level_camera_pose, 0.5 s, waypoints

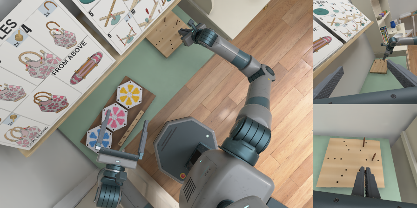R 132 1117 465, -37 81 46, 78 0 63, 4. L -109 723 -17, 18 29 94, 92 27 -27, 128. Camera 1201, -1 100 5, 100 1 0
R533779366463581546578500563004 L473681246518529594592527473128

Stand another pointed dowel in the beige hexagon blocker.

R533781366463581546578500563000 L473681246518529594592528473128
